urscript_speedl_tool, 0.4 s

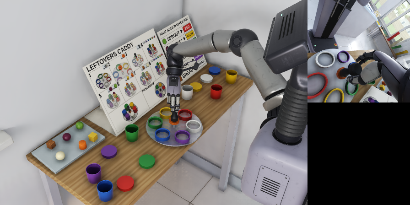R 81 834 1061, 0 100 0, -12 0 -99, 49, tips 13 9 105, 20 70 105, 5 70 105, -8 34 55. Base. Camera 950, 0 61 79, 100 0 0

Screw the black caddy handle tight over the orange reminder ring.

speedl(in_tool([0.001, 0.000, 0.000, -0.01, 0.00, 0.15]), a=5)
rq_move(175)
set_thumb([0.000, 0.029, 0.000])
set_index([0.000, -0.030, 0.000])
set_middle([0.000, -0.030, 0.003])
set_ring([0.000, 0.000, 0.000])
set_base([0.000, 0.000, 0.000])
